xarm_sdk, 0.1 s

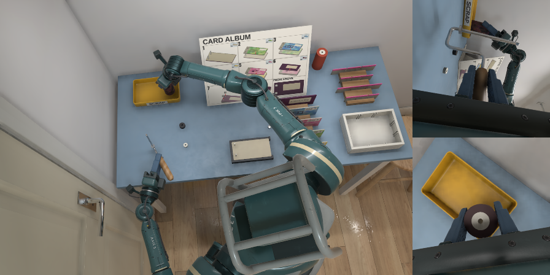R 723 -246 891, 45 3 -89, 8 -100 0, 45. L 510 16 895, 47 -88 -2, 1 -1 100, 21. Base. Camera 37 161 2119, 29 -24 -93, -76 -64 -7
right.set_servo_cartesian([723.0, -246.5, 891.3, 179.7, -26.6, 5.0])
right.set_gripper_position(344)
left.set_servo_cartesian([510.3, 16.4, 894.9, 90.9, 0.3, 28.2])
left.set_gripper_position(165)
base.move(0.0, 0.0, 0.0)

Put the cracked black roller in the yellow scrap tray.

right.set_servo_cartesian([723.0, -246.5, 879.2, 179.6, -26.6, 5.0])
right.set_gripper_position(269)
left.set_servo_cartesian([510.2, 16.3, 895.2, 90.8, 0.3, 28.2])
left.set_gripper_position(3)
base.move(0.0, -0.1, 0.0)
